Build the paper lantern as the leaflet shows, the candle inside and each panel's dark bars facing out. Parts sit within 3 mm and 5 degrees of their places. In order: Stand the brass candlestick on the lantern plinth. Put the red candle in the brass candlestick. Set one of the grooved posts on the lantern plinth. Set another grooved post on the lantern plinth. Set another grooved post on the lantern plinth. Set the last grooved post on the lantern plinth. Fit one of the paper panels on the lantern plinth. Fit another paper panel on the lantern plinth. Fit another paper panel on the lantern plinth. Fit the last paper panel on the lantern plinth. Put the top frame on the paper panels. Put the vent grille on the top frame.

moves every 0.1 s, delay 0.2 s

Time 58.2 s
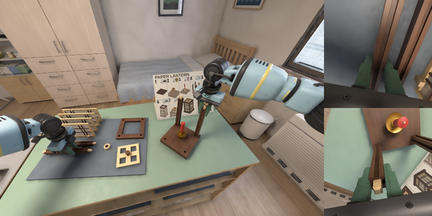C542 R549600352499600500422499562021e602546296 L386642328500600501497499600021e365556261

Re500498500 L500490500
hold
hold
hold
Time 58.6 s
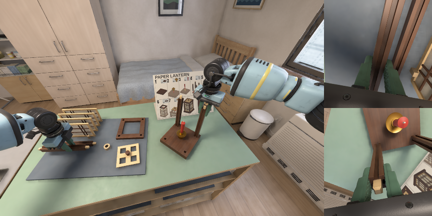C542 R549600352499600500422499562021e602545296 L386637328500600501497499600021e364553260

R500503500500500500514 L504494501499501499500
L511487502498502497500
L523480505497504494500
L534477506495506491500
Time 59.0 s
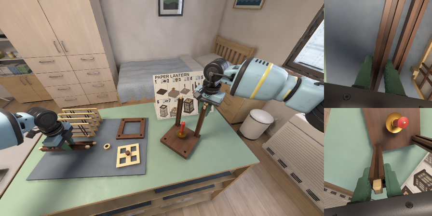C542 R549601352499600500422500562035e602545296 L388635328502600499498501600021e364553261

L544477507494507488500
R500499500 L550481507493508486500
R500496500 L553483508493509485500
R500489500 L553484509493509484500e520501526
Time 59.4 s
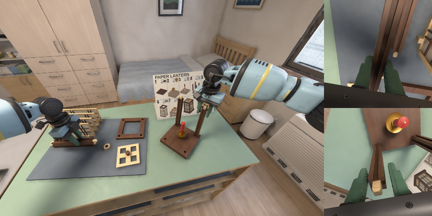C542 R549601352499600500422499562035e602545296 L405625331518598490509509599021e369552268

R497478500500503501500 L554483509494508483500
R494468499501507503512 L553483509494508484500
R487461497502514505500 L553483509495508484500
R481460495502520507500 L553483508495507483500e526507523
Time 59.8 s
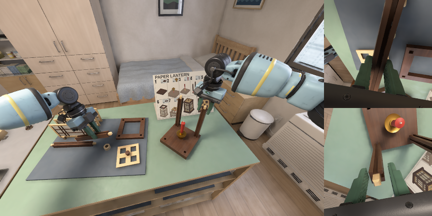C542 R548592351497600500425498566035e602541295 L428618335538590477524514596021e378554278

R473463494502525509500 L553483509495507483500e528507522
R467466493502529510500 L552483509496507483500e530510521
R462472491501530512500 L552484509496506482500e531512520
R459476490501530513500 L551482510497505482500
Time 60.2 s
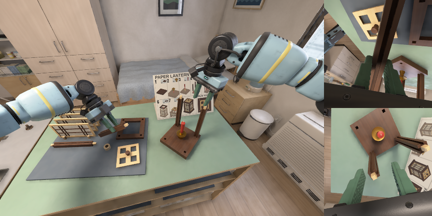C542 R537576349486599506453488588047e601535295 L451611339555576466538513591021e390558288

R456485489499529513500e492493503 L549484508497505483500
R454489489498529513500 L546483508498505484500
R453497489497529514500 L538487507498504487500
R454503489497528515500 L530490506499502490500
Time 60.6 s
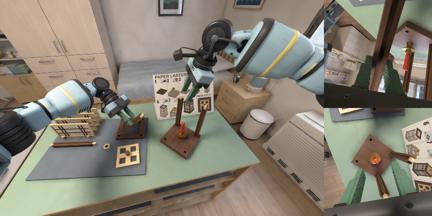C542 R518568344472595514498485599047e598532296 L472603342569559458548506588021e405562295

R457510490496526515500 L520493504499501493500
R460514493495524514500 L512496502499501495500
R468517496496518511500 L505498501
R476516499497512507500
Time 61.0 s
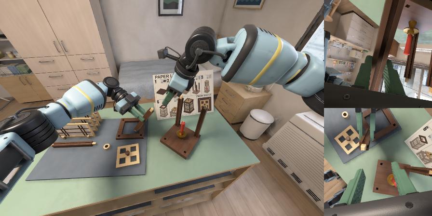C542 R500571340460589522538494592047e592535299 L482600344574550455551502586021e413565298

R486513501499506504500
R492509501500502502500
R497505501
hold
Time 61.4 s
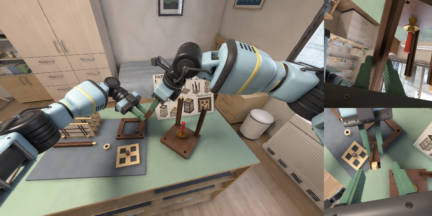C542 R493576340456587524548500588047e589538301 L482600344574549455551502586021e414565298

L500500500
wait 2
R499503499499501500500
R497506498498502500500
R494511498498502500500
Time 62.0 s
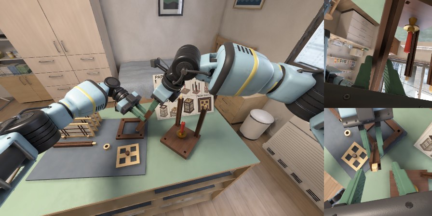C542 R492577340456587524549500587047e588538301 L482600344574549455551502586021e414565298

R492514499498502501500
R490519501e492506502
R490521503
R491518504500500500500
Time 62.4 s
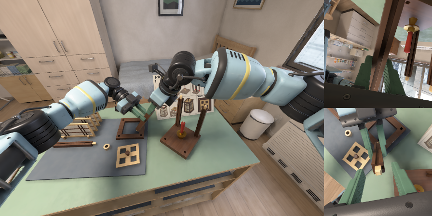C542 R489583340456587523551503586047e586541302 L482600344574549455551502586021e414565298

R493516503
R496509503
R498504501
R499502500
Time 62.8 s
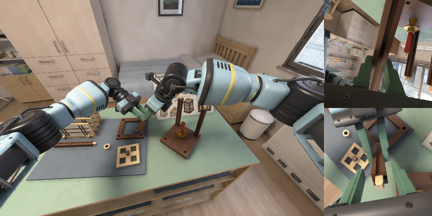C542 R486590341456587522551503586047e583544303 L482600345574549455551502586021e414565298

hold
hold
R500500500500500500460
R500500500500500500460
R500500500500500500460
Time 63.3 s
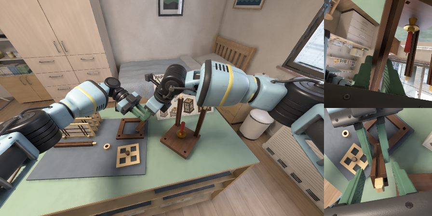C542 R486591342456587523551503586047e582544303 L482600345574549455551502586021e414565298

R500500500500500500466
hold
hold
hold
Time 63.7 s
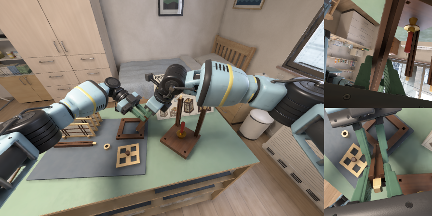C542 R486591342456587523551503586021e582544303 L482600345574549455551502586021e414565298

hold
L501500501500499500515
hold
L500500500500500500500
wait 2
